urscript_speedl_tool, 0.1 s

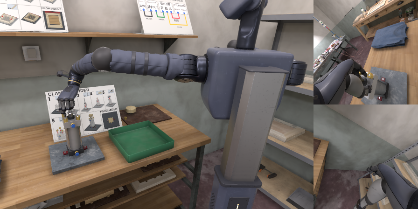R 437 279 1279, 0 100 0, 5 0 100, 96, tips 15 -12 123, 21 106 124, 4 106 125, -13 107 122, -28 104 102. L -431 410 893, 0 100 -1, 25 1 97, 13, tips 15 -27 124, 15 -65 125, 6 -43 74, -10 -40 66, -21 -39 60. Camera 647, 1 37 93, 100 -4 0

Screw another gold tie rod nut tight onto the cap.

speedl(in_tool([0.006, 0.000, 0.000, 0.00, 0.00, -0.01]), a=5) # right
rq_move(0) # right
set_thumb([0.000, 0.000, 0.000]) # right
set_index([0.000, 0.000, 0.000]) # right
set_middle([0.000, 0.000, 0.000]) # right
set_ring([0.000, 0.000, 0.000]) # right
set_little([0.000, 0.000, 0.000]) # right
speedl(in_tool([0.010, -0.046, 0.020, 0.00, 0.00, -0.01]), a=5) # left
rq_move(233) # left
set_thumb([0.000, 0.000, 0.000]) # left
set_index([0.000, 0.000, 0.000]) # left
set_middle([0.000, 0.000, 0.000]) # left
set_ring([0.000, 0.000, 0.000]) # left
set_little([0.000, 0.000, 0.000]) # left
